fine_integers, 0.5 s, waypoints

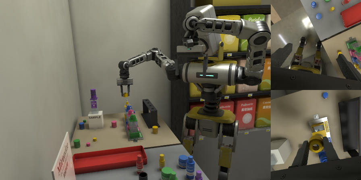R 130 -552 1012, 0 -1 -100, -63 78 -1, 34. L 404 -10 1237, 0 0 -100, 0 -100 0, 110. Base. Camera 1290 244 1395, -83 -51 -24, -51 86 -5
13038,-55215,101250,-10403,29631,-146,3407,40364,-953,123653,-31411,-3,13,11000,0,0,0

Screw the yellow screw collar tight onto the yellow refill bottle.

14228,-53144,100716,-14454,27886,-75,2550,40367,-952,123662,-31418,-3,8,11000,-1,2,2
